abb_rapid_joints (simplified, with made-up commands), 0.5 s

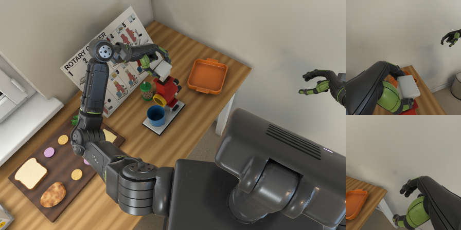R joints 17 61 -13 115 58 -52 68, 511 -271 226, 25 65 -72, 93 -36 0, 51, tips 15 14 125, 24 79 126, 6 80 125, -10 40 66, -21 39 59. L joints 39 47 -6 98 93 -86 3, 477 245 306, -15 -53 -84, -84 51 -17, 40, tips 16 -17 124, 24 -72 125, 6 -72 125, -10 -43 55, -22 -42 51. Torso joints 430. Base. Camera -59 96 1003, 45 11 -88, 13 -99 -6
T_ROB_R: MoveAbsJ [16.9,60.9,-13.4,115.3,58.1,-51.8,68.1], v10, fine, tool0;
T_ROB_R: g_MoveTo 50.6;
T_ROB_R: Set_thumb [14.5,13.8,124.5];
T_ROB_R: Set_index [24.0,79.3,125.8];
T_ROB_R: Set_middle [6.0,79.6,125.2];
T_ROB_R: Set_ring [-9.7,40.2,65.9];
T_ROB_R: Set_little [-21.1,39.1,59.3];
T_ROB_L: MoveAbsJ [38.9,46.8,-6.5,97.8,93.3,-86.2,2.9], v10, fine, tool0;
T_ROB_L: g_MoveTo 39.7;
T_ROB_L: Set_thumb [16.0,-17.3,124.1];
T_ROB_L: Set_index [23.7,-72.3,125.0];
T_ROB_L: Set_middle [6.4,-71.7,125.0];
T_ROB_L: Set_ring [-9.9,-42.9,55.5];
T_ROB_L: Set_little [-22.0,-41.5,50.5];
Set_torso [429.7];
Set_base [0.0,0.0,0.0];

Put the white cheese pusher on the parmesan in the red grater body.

T_ROB_R: MoveAbsJ [16.9,60.9,-13.4,115.3,58.0,-51.8,68.2], v10, fine, tool0;
T_ROB_R: g_MoveTo 50.5;
T_ROB_R: Set_thumb [14.6,13.9,124.5];
T_ROB_R: Set_index [24.0,79.2,125.8];
T_ROB_R: Set_middle [6.0,79.9,125.2];
T_ROB_R: Set_ring [-9.7,40.1,65.6];
T_ROB_R: Set_little [-20.8,38.9,59.4];
T_ROB_L: MoveAbsJ [36.3,46.5,-6.4,96.5,94.5,-86.3,2.9], v40, fine, tool0;
T_ROB_L: g_MoveTo 24.9;
T_ROB_L: Set_thumb [16.0,-39.3,120.1];
T_ROB_L: Set_index [22.1,-61.8,123.0];
T_ROB_L: Set_middle [5.5,-60.2,121.0];
T_ROB_L: Set_ring [-10.0,-43.0,55.3];
T_ROB_L: Set_little [-21.7,-41.5,50.5];
